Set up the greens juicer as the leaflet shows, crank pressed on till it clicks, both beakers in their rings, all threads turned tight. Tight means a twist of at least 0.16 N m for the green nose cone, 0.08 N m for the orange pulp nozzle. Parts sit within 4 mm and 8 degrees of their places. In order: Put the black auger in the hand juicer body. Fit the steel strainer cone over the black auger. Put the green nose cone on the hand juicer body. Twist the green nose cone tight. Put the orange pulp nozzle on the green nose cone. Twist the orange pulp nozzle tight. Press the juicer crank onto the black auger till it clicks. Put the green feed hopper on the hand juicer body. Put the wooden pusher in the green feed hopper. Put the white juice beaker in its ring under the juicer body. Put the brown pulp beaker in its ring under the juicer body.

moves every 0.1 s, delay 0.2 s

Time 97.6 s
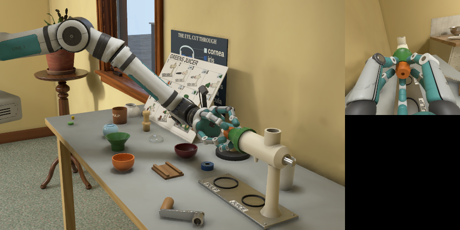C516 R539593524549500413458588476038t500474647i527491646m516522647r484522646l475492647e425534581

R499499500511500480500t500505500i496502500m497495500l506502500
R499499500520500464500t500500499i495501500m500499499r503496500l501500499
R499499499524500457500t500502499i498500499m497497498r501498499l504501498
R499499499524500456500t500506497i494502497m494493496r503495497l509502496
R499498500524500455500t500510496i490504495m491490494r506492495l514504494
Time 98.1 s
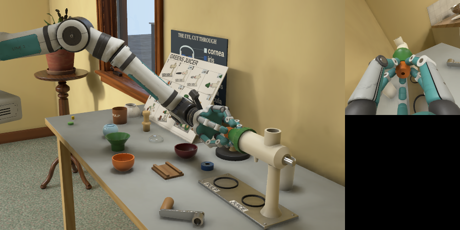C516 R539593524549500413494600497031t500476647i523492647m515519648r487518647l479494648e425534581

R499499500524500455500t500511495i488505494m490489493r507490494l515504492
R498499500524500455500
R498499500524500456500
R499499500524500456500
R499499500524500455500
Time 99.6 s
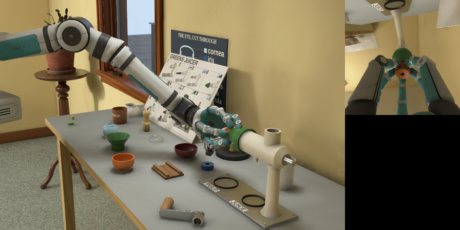C516 R539593523549500413532407518029t500478647i521494646m513518647r486517646l479494647e425534581

R499498501524500455500i489502495m492489494r508491494l515504493
R499498501522499459500
R499498501514499474500
hold
hold
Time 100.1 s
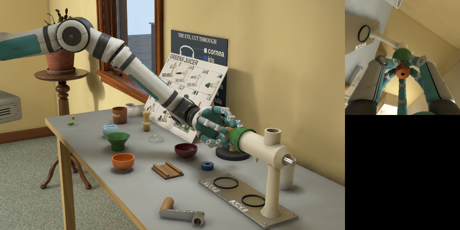C516 R539593523549500413458413476029t500478647i521493646m514518647r487518646l479494647e425534581

R499498500500500500500
Rt500507497i492502496m494491496r506493496l512502495
Rt500502499i497501499m498497499r502497499l504501499
R499498501499500501500t500499500i501500500m500501500r499500500l499500500
hold
Rt500499500m500501500r500501500
Ri501499499m501500499r500501499l500500499
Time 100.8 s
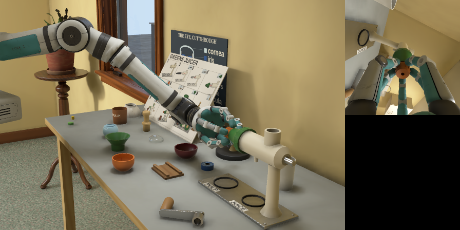C516 R539593524549500413455415475032t500477647i522493647m514520648r486519647l478494648e425534581

R499498500499500501500t500497499i503499499m502502499r499502499l498499499
R499498500497500506500t500494500i506498500m504504499r497505499l493497499
R498498500493500512500t500495500m503504500r497505500l493496499
R498498499486500525500i503499501r498503500l496497499
R498499499479500538500m500501500l499499500
R499499500476500545500l501500500
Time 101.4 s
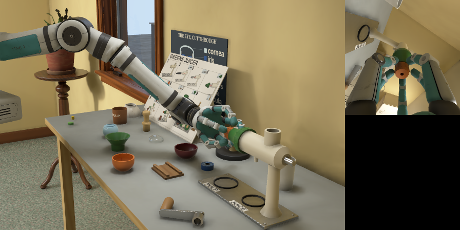C516 R539593524549500413467407482042t500471647i527491646m517523647r483524646l471491647e425534581

R499499500476500546500
R499498500475500545500
R498498500475500545500
R498499500475501546500
R498498500475501546500
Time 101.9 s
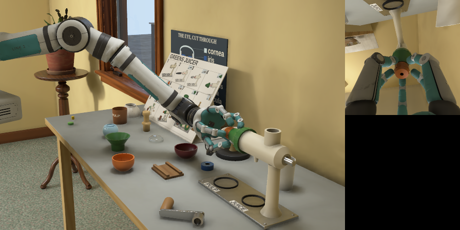C516 R539593523550500413546415527043t500471647i528491646m517524646r482524646l472491646e425534581

R499499500475500546500
R499498500476500545500
R498499500476500545500
R498498500475500546500
R499498500475500546500
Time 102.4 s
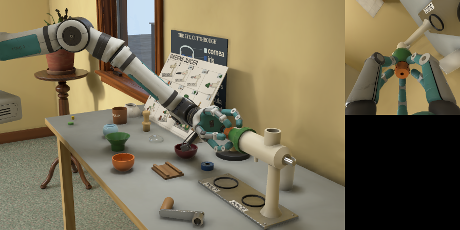C516 R539593523549500413587496549043t500471647i528491646m517524646r482524646l472491646e425534581

R499499500475500545500
R498499500475500545500
R498499500475500546500
R499498500475500546500
R499498500475500545500
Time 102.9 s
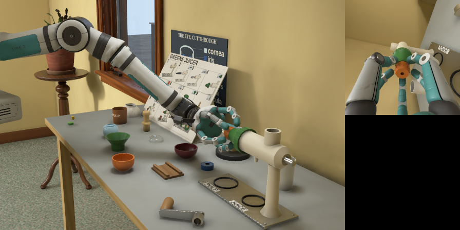C516 R539593523549500413558574533043t500471647i528491646m517524646r482524646l472491646e425534581

R498499500475500545500
R498499500475501546500
R499498500475501546500
R499498500475500545500
R498499500476500545500
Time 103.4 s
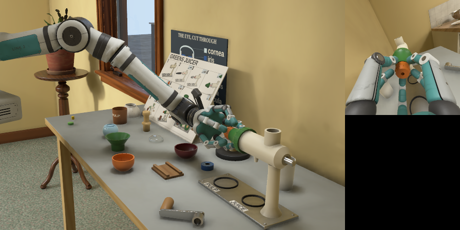C516 R539593523549500413471594483043t500471647i528491646m517524646r482524646l472491646e425534581

R498499500476500546500
R499498500475500546500
R499498500475500546500
R499499500475500546500
R498498500476500545500
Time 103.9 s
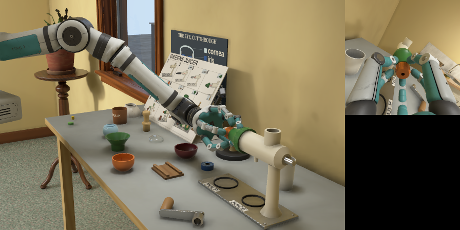C516 R539593523549500413416525452043t500471647i528491646m517524646r482524646l472491646e425534581

R498498500476500545500
R499498500482500534500
R499499500491500516500
hold
hold
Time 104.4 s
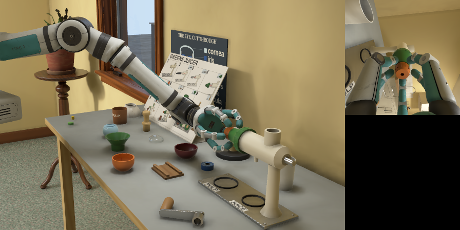C516 R539593523549500413427446459043t500471647i528491646m517524646r482524646l472491646e425534581

Rt500501500r500501500
Rt500504500i497501500m498497500r502498500l503501500
R498499500501500499500t500505500i496502500m497496500r502497500l504501500
R498499500501500498500t500505500i496502500l504502500
R498498500503500494500t500505500i495502500m497496500r502497500l505502500
R499498500511500479500t500505500i495501500m497496500r502497500l505502500
R499498500520500463500t500501500i495501500m497496500r502497501l505501500
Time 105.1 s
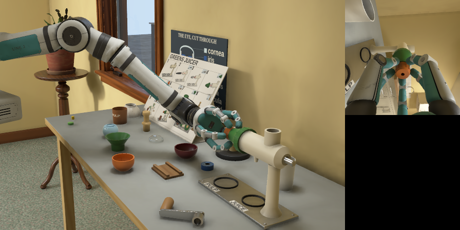C516 R539593524549500413427446459036t500475647i525492647m515521647r484522646l475492647e425534581

R498499499524500455500i495501500m500500499r503497501l500499500
R499499499525500454500t500503499i498501499m498497499r501499500l503500499
R499499499525500454500t500507497i494502496m495494496r503496497l508502496
R499499499525500454500t500510495i489504493m492490494r505492494l512504494
R499499499524500454500t500510495i487504493m491489493r507490493l513504493
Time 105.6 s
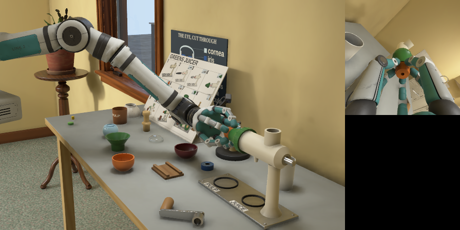C516 R539593524549500413413505451032t500477647i521493648m515519647r486519647l477493647e425534581

R498499500524500454500r506491495
R498499500525499454500l512503494
R499499500525499454500m491490494
R499500501525500454500
R499500501525500454500
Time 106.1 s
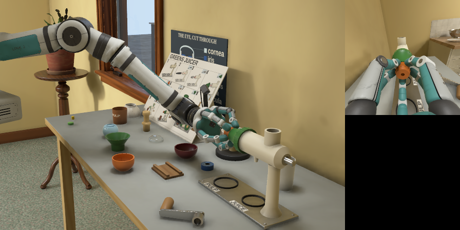C516 R539593523549500413463590479029t500479646i520493646m514518646r486519646l479494646e425534581

R499499501525500455500
R499499501525500455500
R499499501525500454500
R499499501525500453500
R499499501525500454500i489508494m488492494r502490495l513499494
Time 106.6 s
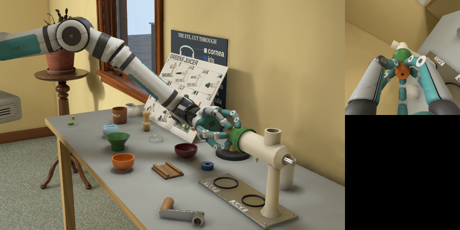C516 R539593523549500413543587525029t500479646i520492646m515517646r487519646l478495646e425534581

R499499501523499457500i491512495m485495495r499487496l513496495
R500498501515499472500i495517495m484498495r496484495l515492495
R500498501506500489500m484500495r495484495l516489494
hold
hold
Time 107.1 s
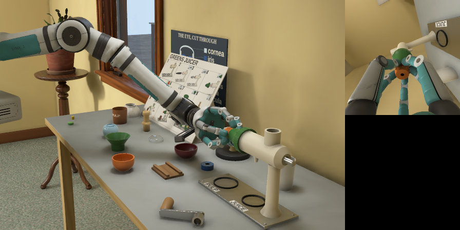C516 R539593523549500413585522548028t500479647i517487645m518512646r491521645l477500646e425534581

Rt500508497i494508497m490498497r502492497l512496496
Rt500503499i498504499m496500499r500496499l504498499
Rt500499500i500499500m500501500r500501500l499500500
Ri501500500l499499500
R499498501m500502500r499501500
Rt500500499i501502499r499501500l499498500
Rt500498499i503501499m501503500r498502500l497498500
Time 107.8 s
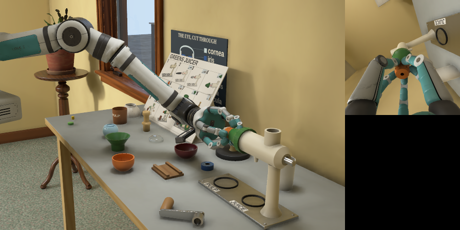C516 R539593523549500413586520548031t500476647i518486646m520512645r490522646l476501646e425534581

Rt500494499i508502500m501508500r495504500l495495500
Rt500493500i509502501m499509501r494503501l496494501
Rt500496500i507503501m498508501r495501501l498494501
Rt500499500i503503501l500496501
Rt500501500m498503500l500497500
